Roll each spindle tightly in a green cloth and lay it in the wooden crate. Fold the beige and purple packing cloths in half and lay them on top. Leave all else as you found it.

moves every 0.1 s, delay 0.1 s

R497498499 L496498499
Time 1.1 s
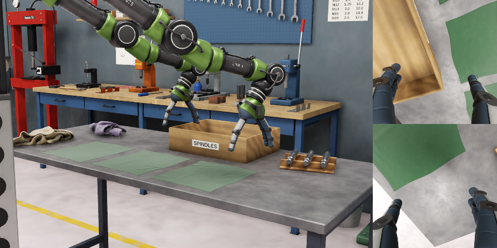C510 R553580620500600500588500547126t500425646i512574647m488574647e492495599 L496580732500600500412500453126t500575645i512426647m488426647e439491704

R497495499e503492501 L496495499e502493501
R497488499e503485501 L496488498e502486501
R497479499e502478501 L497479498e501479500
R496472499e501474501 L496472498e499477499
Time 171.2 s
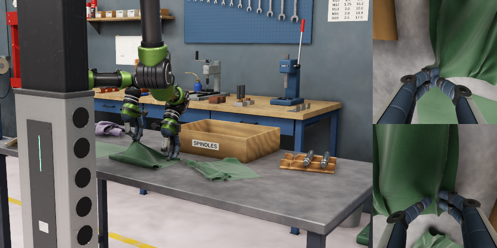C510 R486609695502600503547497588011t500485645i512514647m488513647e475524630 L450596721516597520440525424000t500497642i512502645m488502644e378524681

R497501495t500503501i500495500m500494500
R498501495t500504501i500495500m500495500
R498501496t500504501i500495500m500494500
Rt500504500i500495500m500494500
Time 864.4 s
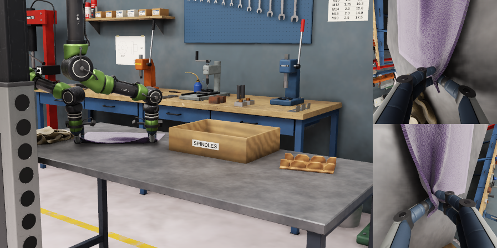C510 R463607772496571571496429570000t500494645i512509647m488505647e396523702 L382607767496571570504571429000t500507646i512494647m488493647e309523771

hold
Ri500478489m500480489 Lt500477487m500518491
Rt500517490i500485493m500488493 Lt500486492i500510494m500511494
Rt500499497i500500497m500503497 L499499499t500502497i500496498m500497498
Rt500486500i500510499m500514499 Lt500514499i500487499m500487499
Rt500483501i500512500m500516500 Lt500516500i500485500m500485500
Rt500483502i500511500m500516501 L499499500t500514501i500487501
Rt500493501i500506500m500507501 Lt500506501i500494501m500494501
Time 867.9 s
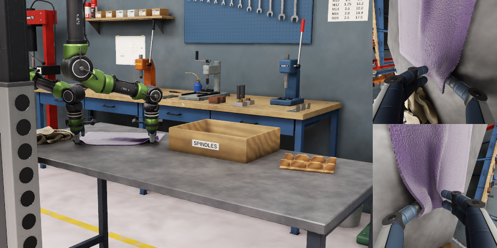C510 R463606772496571571496429570025t500478645i512520646m488520646e396523702 L382606767496571570504571429027t500523646i512478647m488478647e309523771

R499501497t500504500i500496500m500496500 L500492476499502500500
R499502496t500504500i500496500m500496500 L500482479496506500500
R499502496t500504500i500496500m500496500 L499472486492511501500
R499502497t500504500i500496500m500496500 L500468498490515501500
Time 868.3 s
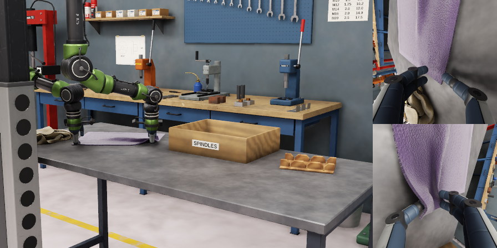C510 R463606771496571571496429570015t500483645i512515646m488515646e396523702 L382603760498572570502570428027t500523646i512478647m488478647e310523771

R499501497t500504500i500496500m500496500 L501469508490517502500
R499501497t500504500i500496500m500496500 L505477520491517503500
R499501497t500504500i500496500m500496500 L509485530492517504500
Rt500504500i500496500m500496500 L512492537494517504500
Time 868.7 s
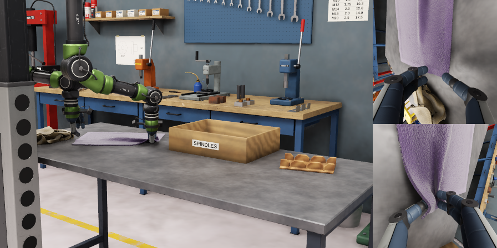C510 R463607770496571571496429570006t500488645i512511646m488511646e396523702 L383594761508579561488561422027t500523646i512478647m488478647e303523774

Rt500504500i500496500m500496500 L514494540494517504500
R500500499t500505500i500495500m500496500 L514495541495517505500
Rt500505500i500495500m500495500 L513496541495517505500
Rt500506500i500494500m500494500 L513496541495517505500
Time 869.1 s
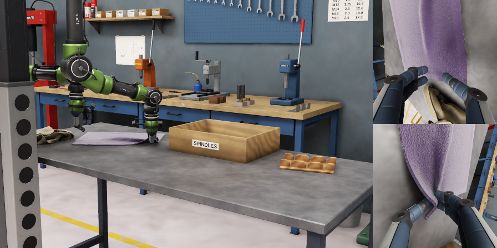C510 R463607769496571571496429570000t500491646i512508647m488508647e395523702 L388592773515584552470554421027t500523646i512478647m488478647e300523772

R499498500t500502499i500493499m500493499 L513496541495517504500
R499497500t500505498i500496498m500496498 L514495541495517504500
Rt500510496i500492497m500493497 L513496541495517505500
R499497499t500514494i500490495m500491495 L514495541495517505500
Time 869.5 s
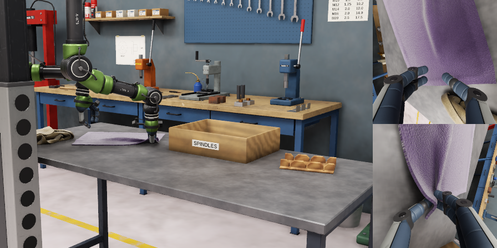C510 R463607769496571571496429570000t500490647i512506648m488506648e395523702 L392590787520588543453547426027t500523646i512478647m488478647e304523770

R499497499t500515493i500488495m500489495 L514496540495517505500
R499497499 L514497539495518505500
R499497499 L514499538496518506500
L515502537497518507500
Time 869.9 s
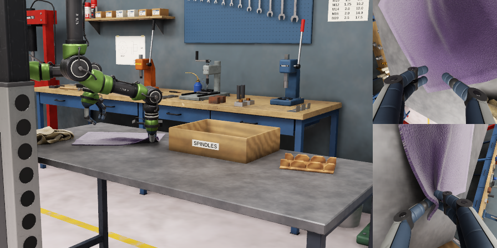C510 R463606769496571571496429570000t500492647i512506648m488506648e395523702 L397589800522592534436540434027t500523646i512478647m488478647e313523771

L516504535497518507500
L517506533498518508500
L516507532498518508500
L516507532499518508500
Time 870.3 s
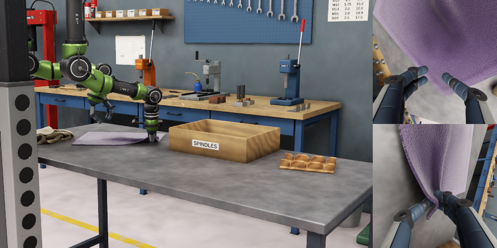C510 R463606769496571571496429570000t500492647i512506648m488506648e395523702 L402591811521594525421532447027t500523646i512478647m488478647e325522776

L516507533499518508500
L517507533499519508500
L516507532498519508500
L515506530498517508500
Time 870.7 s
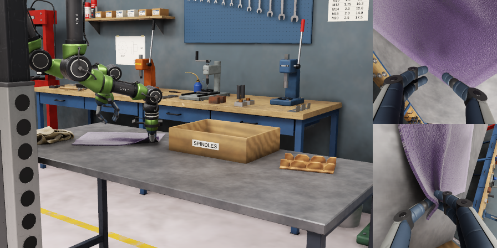C510 R463606769496571571496429570000t500492647i512506648m488506648e395523702 L408593822517597520410523464027t500523646i512478647m488478647e337519782

L514505527499516507500
L511504522499513506500
L508503517500510504500
L504501510
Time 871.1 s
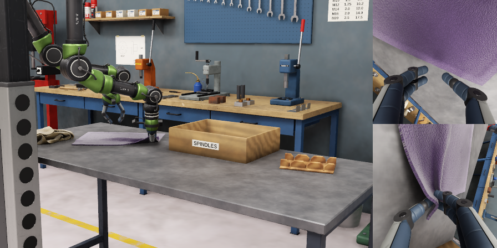C510 R463606769496571571496429571000t500492647i512506648m488506648e395523702 L413596831512598515403515482027t500523646i512478647m488478647e349513789

L501500505500503501500
hold
hold
hold
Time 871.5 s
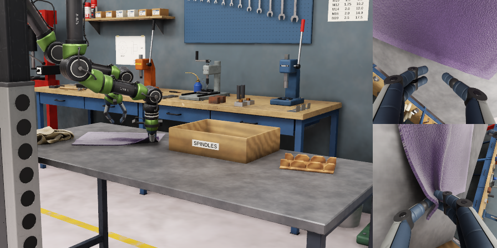C510 R463606769496571571496429570000t500492647i512506648m488506648e395523701 L414596834510598514402512487027t500523646i512478647m488478647e353511792

hold
R499499501
R498499501 B500498500
R496499502 B500497500
R495499502 B500495500
R494500503 B500495500
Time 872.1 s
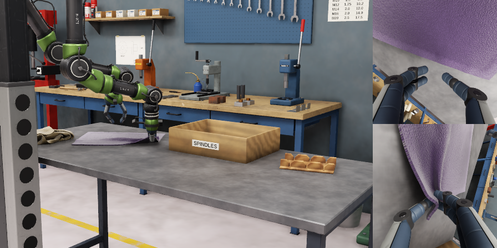C510 R463606769496571571496429571000t500492647i512506648m488506648e395523701 L415596834510598514402512487027t500523646i512478647m488478647e353511791

R493499504 B500493500
R492500505 B500492500
R491499506 B500491500
R490499507 B500490500
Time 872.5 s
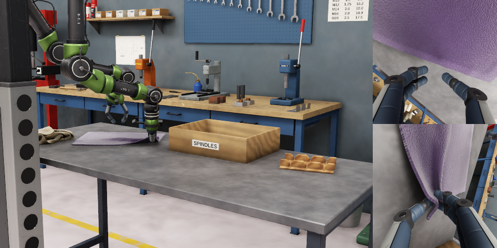C510 R464606769496571571496429571000t500492647i512506648m488506648e396523699 L417596832510598514402512487027t500523646i512478647m488478647e355511790

R489499508 B500489500
R487499508 B500488501
R487500508 B500487501
R485500509 B500486500
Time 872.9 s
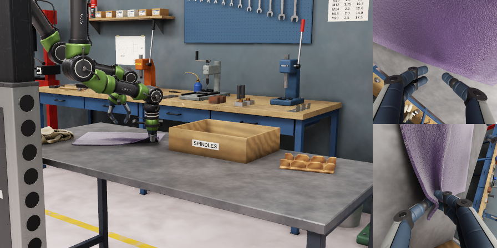C510 R464606769496571571496429571000t500492647i512506648m488506648e399523695 L420596830510598514402512487027t500523646i512478647m488478647e359511787

R485500510 B500485500
R484499511 B500484500
R484499511 B500484500
R483499512 B500484500
